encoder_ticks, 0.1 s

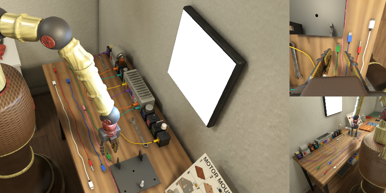R joints 39 39 35 82 1 24 45, 484 -360 65, 0 0 -100, -99 -10 0, 46. Torso joints 398. Base. Camera 199 -1050 1290, 37 57 -73, 90 -42 12
2488,2489,2447,2980,2055,2320,2560,46,398,0,0,2048

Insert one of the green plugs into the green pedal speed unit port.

2485,2502,2450,2973,2055,2312,2585,23,397,0,0,2048
